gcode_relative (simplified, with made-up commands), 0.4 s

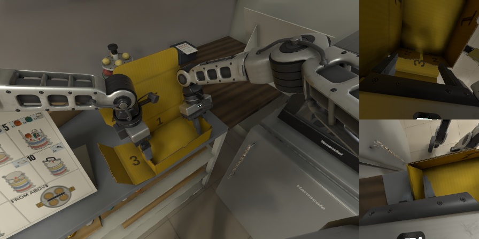R 455 -159 31, -39 -20 -90, -46 89 0, 21. L 400 65 84, 1 -1 -100, -89 -45 -1, 106. Base. Head -10 50. Camera 114 -12 518, 63 -11 -77, -17 -98 0

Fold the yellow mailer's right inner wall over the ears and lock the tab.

T1 G91 G1 X0.3 Y0.1 Z0.3 A0.4 B0.0 C0.0 S9.1
T2 G91 G1 X0.0 Y0.0 Z0.0 A0.0 B0.0 C0.0 S106.2
